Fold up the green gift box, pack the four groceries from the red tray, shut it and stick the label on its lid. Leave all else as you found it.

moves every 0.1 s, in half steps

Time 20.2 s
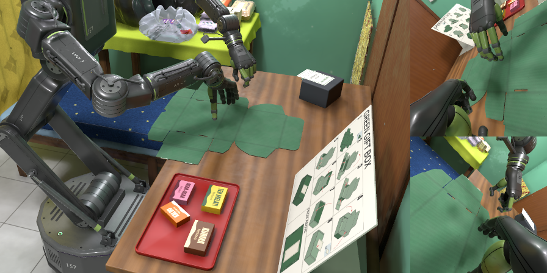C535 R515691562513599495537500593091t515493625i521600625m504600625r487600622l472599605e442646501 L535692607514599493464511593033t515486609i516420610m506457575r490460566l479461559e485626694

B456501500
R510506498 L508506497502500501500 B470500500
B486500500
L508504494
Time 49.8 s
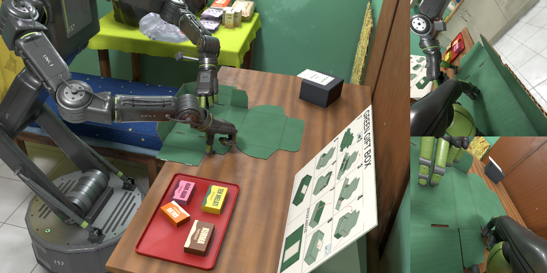C535 R519706524515599497581490558035t513512610i515580610m506544574r490540566l479539560e421651500 L506702575514599495520502598089t514507624i524400626m506406625r490460561l479461555e476648669

R502500504t508503499 Lt501495501i500502500r500499498
R502494507t507503499 Lm500497500
R502486510501502498500 Lt500496501i499502501r499499501l500500501
R505478512504502495500t505503498 Lm500498500r499500502l500500502
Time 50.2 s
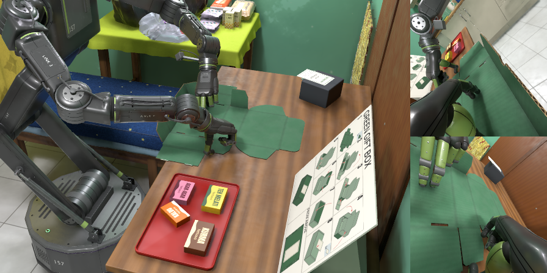C535 R518705523515599497581489558034t516513609i515580610m506544574r490540566l479539560e420651499 L506702575514599496520501598091t515507624i524400625m506403625r490459560l479460554e476648668

R507474514505500494500 Lt500497501i499501501r500500503
R507470517508500491500t505504498 Li500501500m500499500l501501502
R507466522511500488500 Lr500500502l501501502
R509466526512500486500 Lt501495501i500501500
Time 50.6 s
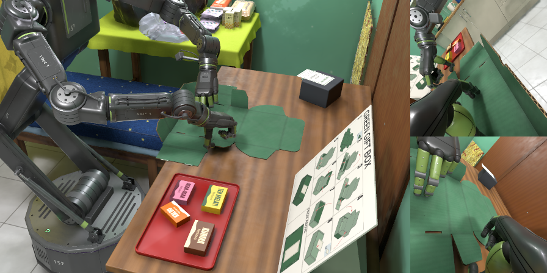C535 R519698524522598502580481557034t517513609i515580610m506544574r490540566l479539560e417650497 L506702575514599495520502598091t514508624i524401625m506401625r490459563l479461557e476648669

R511468533512500486500t504504499 Lt501493501i500502500m500502500r500500499l500500499
R511470539512500486500t503504499 Lr500499498
R514476544511500488500 Lt501494501m500501500
R517486547509500489500 Lt501495501i500502501
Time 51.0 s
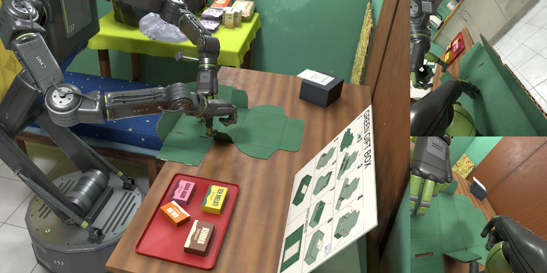C535 R520690531532594509577469555031t518516607i515580610m506544574r490540566l479539560e416651496 L506702575514599496520501598091t514507624i524400625m506402625r490459561l479460556e476648668

R517496550507502492500t501501501 Lt501496501i500502501m500499500
R517504550t500500502 Lt501497501r500500501l500500501
R517516547502500501500t499498502
R519524546499500504500t498496503 Li500502500r500501502
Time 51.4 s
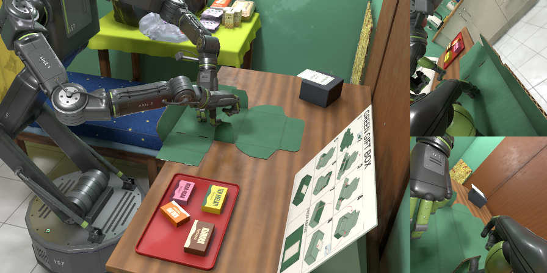C535 R524689541535593511577465554029t519518608i515580610m506544574r490540566l479539560e419653500 L506702576514599496520501598091t514507624i524400625m506402625r490459562l478461556e476648668

R517528541495500506500t497496502 Ll501500501
R515528537493500508500t498497501 Lt501498500
R512538532491500513500t498498501e530494529 Li500501501r500500501
R513546527487500518500t499499500 Ll500500501
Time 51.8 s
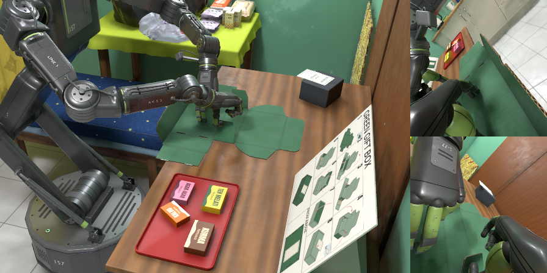C535 R526696549528596507579473555033t516514610i515580610m506544574r490540566l479539560e425653506 L506702575514599496520501598092t514507624i524400625m506401625r490460564l479461557e476648668

R511536518488500516500
R505524507491500511500 Lr500500501
R504514498495500506500
R503512497496500505500
